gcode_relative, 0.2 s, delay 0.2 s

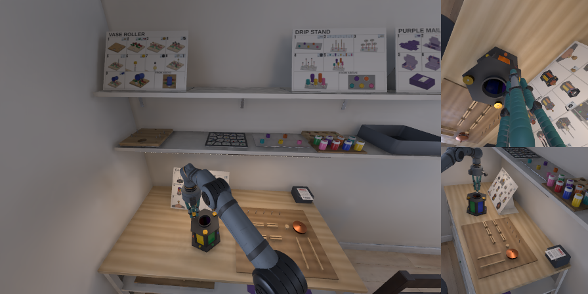R 601 358 172, 0 0 -100, 18 98 0, 24. Base. Camera 31 173 915, 88 5 -47, 5 -100 0

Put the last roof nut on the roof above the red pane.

G91 G1 X0.1 Y0.0 Z-5.2 A0.0 B0.0 C0.0 S13.9
